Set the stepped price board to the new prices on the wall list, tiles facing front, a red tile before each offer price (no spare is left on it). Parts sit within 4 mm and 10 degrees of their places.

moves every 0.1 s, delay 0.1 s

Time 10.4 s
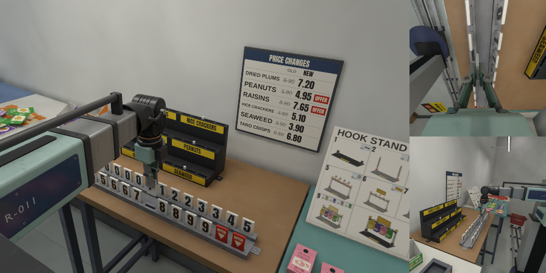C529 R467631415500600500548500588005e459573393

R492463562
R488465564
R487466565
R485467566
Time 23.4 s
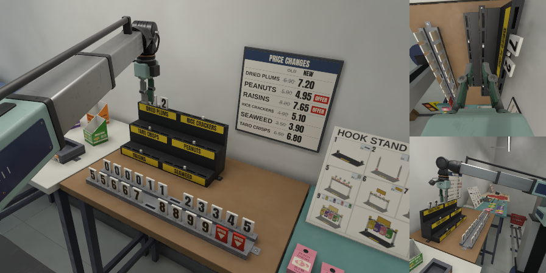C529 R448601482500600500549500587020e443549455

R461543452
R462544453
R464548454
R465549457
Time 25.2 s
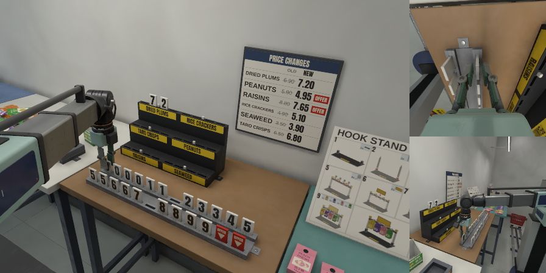C529 R421646451500600500549500587017e421587426

hold
hold
hold
R500495500
R500488500
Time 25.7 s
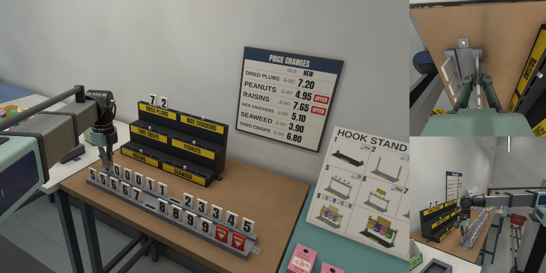C529 R421646451500600500549500587005e421587426

R501479501
R501474502
R506470507
R513467514
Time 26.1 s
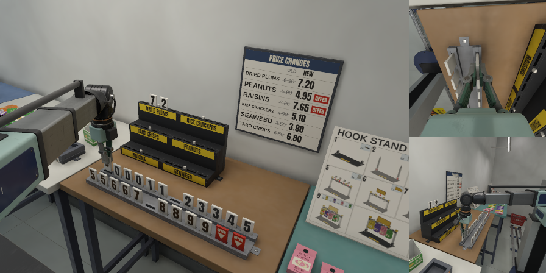C529 R421640451500600500549500587005e421580427

R523464521
R532461527
R540460532
R546459535
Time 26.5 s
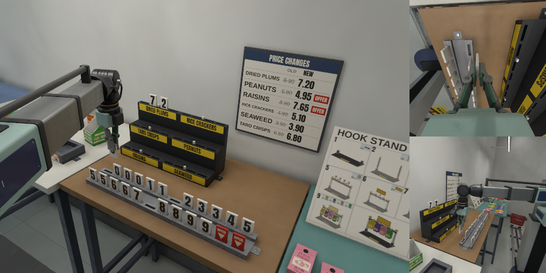C529 R429628458500600500549500587005e429569434

R549460536
R551460537
R551461537
R552462539
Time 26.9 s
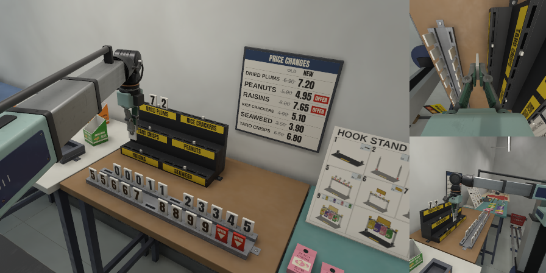C529 R446615469500600500549500587005e444558446

R552464539
R550466540
R546471539
R540475538
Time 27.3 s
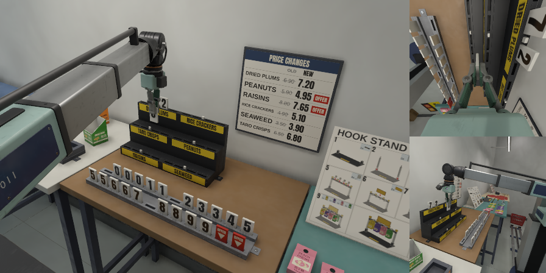C529 R463603482500600500549500587005e459548459

R532483536
R523491533
R514499525
R508506515
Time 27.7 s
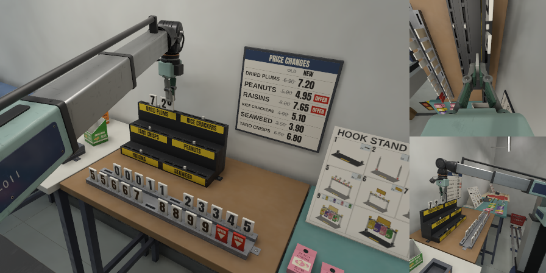C529 R473597493500600500549500587005e468544470

R503511506
R501514502
R500512500
hold
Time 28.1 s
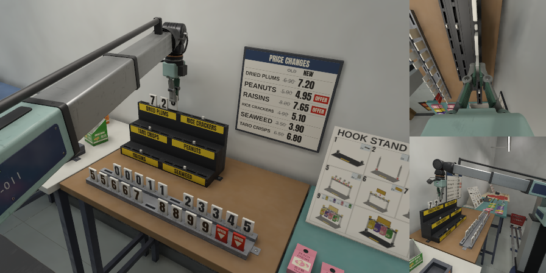C529 R475601495500600500549500587005e468547471

hold
hold
hold
R500505500
R500509500500500500514
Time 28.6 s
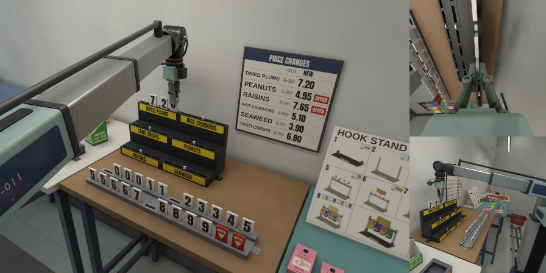C529 R475602495500600500549500587005e468548471

R500509500
hold
hold
R500499500
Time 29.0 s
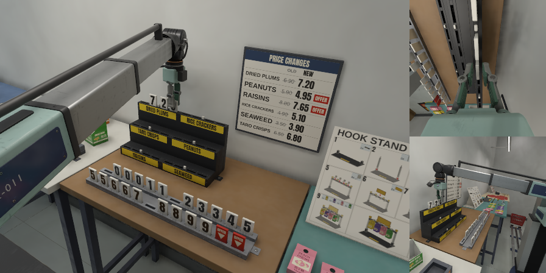C529 R475604495500600500549500587020e468550471

R500492501
R499484500
R498475499
R495471495
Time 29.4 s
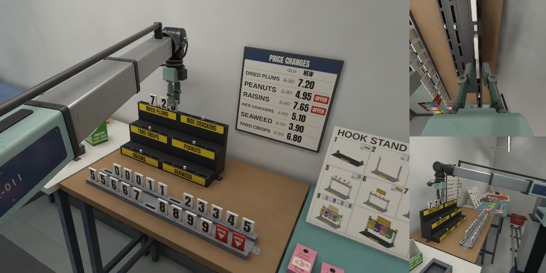C529 R474601495500600500549500587020e468546471

R489476485
R480485474
R471498461
R465509452
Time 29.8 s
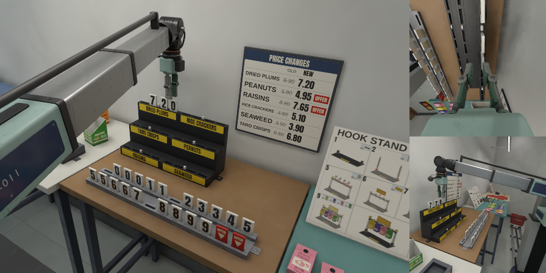C529 R470594490500600500549500587020e463541465

R461520447
R460527445
R461531445
R461533446
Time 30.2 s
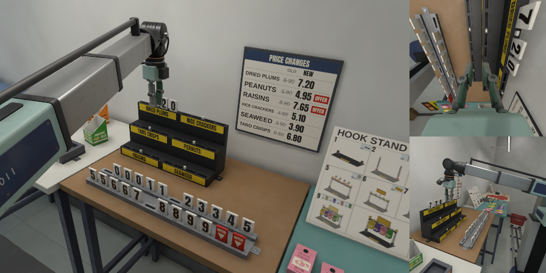C529 R457600474500600500549500587020e451548447

R461536447
R462538447
R462539448
R463540449
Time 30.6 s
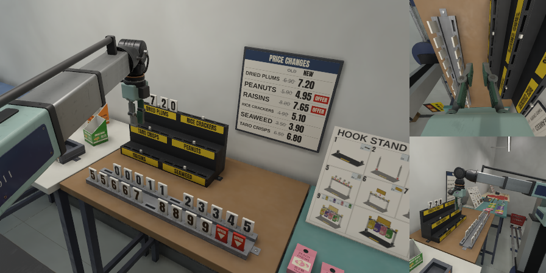C529 R444612457500600500549500587020e439559430

R463542450
R465544452
R467546456
R471548461
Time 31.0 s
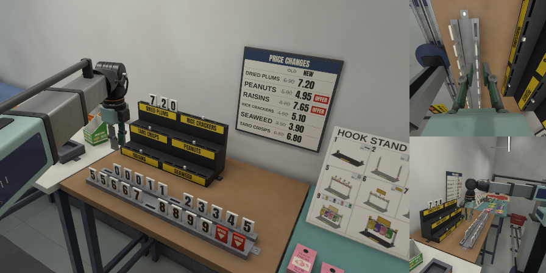C529 R431626441500600500549500587020e428571414

R479547472
R487544483
R494534492
R497525497
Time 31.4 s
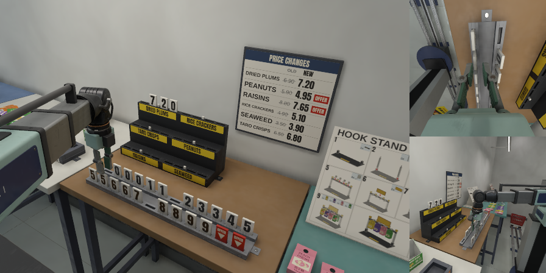C529 R425642432500600500549500587020e423584407

R499514499
hold
hold
hold
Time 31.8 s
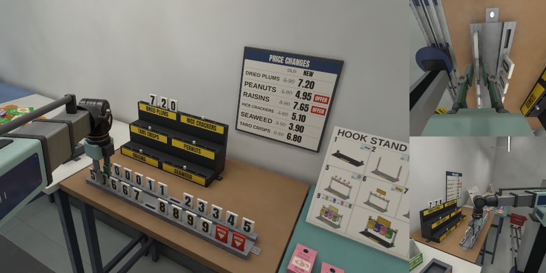C529 R424646432500600500549500587020e423587407

R500500500500500500480
hold
hold
hold
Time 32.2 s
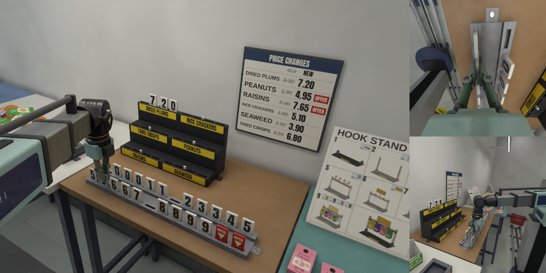C529 R424646432500600500549500587005e423587407

R500498500
R500491500
R500482500
R501469502
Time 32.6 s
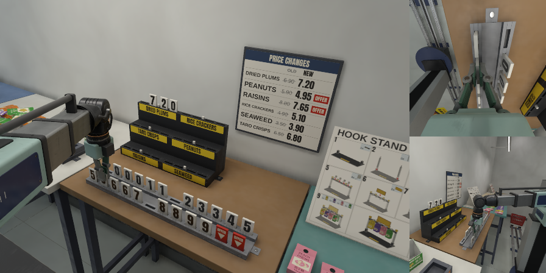C529 R424644432500600500549500587005e423585407

R505458505
R516452515
R529451525
R541454534
